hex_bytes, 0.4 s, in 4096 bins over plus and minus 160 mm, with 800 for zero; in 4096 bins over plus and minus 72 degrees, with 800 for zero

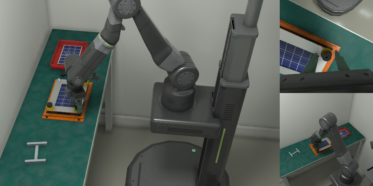R -216 1320 1342, 0 100 0, 43 0 -90, 46. Base. Camera 1376, 3 68 74, 100 -4 0

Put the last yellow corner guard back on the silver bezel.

8047FD7437FF8037C7956800800800
